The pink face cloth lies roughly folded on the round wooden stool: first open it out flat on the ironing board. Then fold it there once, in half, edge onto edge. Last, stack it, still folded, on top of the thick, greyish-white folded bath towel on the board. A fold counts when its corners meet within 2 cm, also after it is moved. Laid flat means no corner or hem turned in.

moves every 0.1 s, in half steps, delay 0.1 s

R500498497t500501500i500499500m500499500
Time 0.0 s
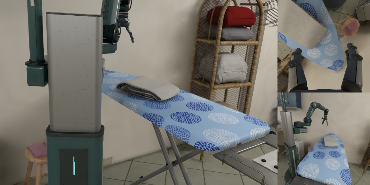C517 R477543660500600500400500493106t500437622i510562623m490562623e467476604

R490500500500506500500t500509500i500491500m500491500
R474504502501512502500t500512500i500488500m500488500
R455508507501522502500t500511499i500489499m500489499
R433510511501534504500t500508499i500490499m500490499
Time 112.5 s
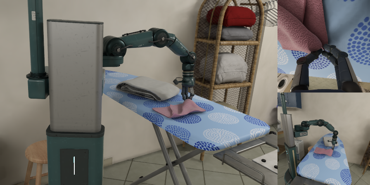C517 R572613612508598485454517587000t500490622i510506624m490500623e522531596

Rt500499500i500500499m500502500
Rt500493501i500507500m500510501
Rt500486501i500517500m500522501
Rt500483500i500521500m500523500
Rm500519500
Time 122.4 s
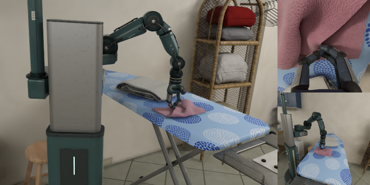C517 R548614585500600499412499452000t500496619i510502621m490500620e514511583

Ri500507502m500511503
Rt500496502i500506502m500510503
Ri500502501
Rt500496502m500508503
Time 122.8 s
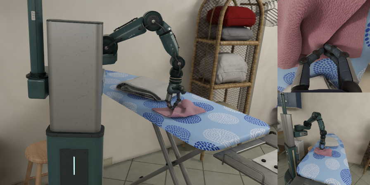C517 R548614585500600499412499452000t500494621i510509624m490507622e514511583

R497494500t500487501i500506499m500515502
R497478500498500497500t500476500i500515499m500526500
R500458500494500495500t500470499i500518500m500531499
R500434500487500493500t500484499i500514500m500513499
R503422498481500489500t500497500m500501500
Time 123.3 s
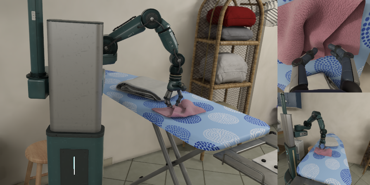C517 R549607585502600496412500452044t500469622i510523623m490532623e509505585

R506428498477500487500t500504500m500494500
R509436498475498487500e441496538
R508446497479498489500t500502500e439520539
R502456496483500491500e451526528
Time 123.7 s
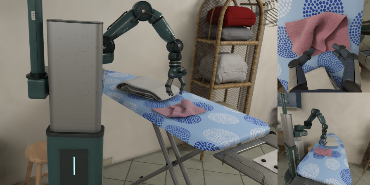C517 R551592584512597480413500451044t500470622i510528623m490529623e496503591

R502474496488500494500e472520516
R500490497
hold
hold
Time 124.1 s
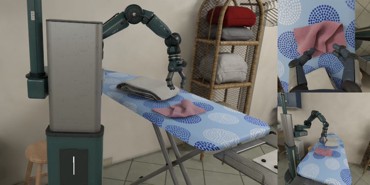C517 R551587584515595473413500452043t500471622i510528623m490528623e493505593

R500512500505498504500t500501500i500498500m500498500
R500528503512498509500t500505500i500495500m500495500
R501546504518496514500i500495500
R502558506523492517500t500504500m500496500
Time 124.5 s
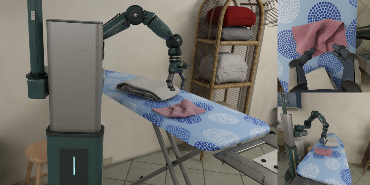C517 R551592584511597479413499450038t500473622i510525623m490526623e497508592

R504562505523492517500t500503499i500497499m500497499
R501560504521494514500t500510498i500492498m500492498
R500548503516496511500t500502500i500498500m500498500
R498534501509498505500t500507499i500495499m500495499
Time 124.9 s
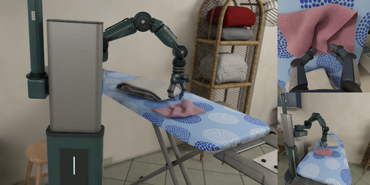C517 R552604586500600493416497446028t500478621i510521622m490521622e504514588

R498528501504498502500t500496501i500503501m500503501
R497528500t500496501
R497528500501500502500i500504501
R497524500
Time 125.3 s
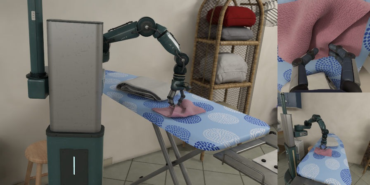C517 R552611586497600497417496444027t500479622i510520623m490521623e508518587

R499512498
hold
hold
R500504500500500500500t500502501i500496500m500496500
